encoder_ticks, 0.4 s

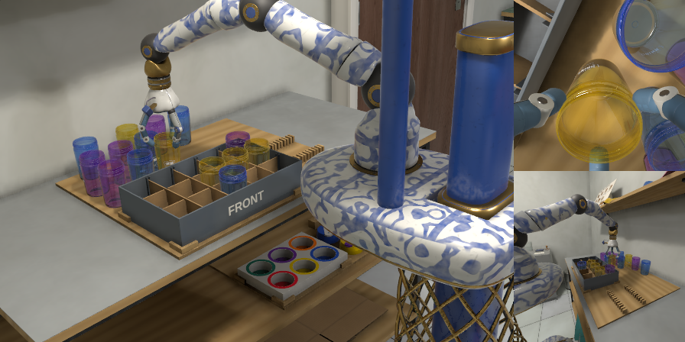R joints -14 58 5 58 -5 64 18, 648 172 132, 0 0 -100, 100 0 0, 62, tips 0 -39 146, 34 20 146, -34 19 146. Torso joints 588. Base. Camera -712 1104 803, 66 -61 -43, -70 -72 -5
1891,2711,2108,2709,1993,2773,2258,62,0,-39,146,34,20,146,-34,19,146,588,0,0,2048

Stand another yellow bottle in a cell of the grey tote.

1870,2551,2127,2804,1990,2841,2234,47,0,-31,144,23,14,143,-23,13,144,588,0,0,2048
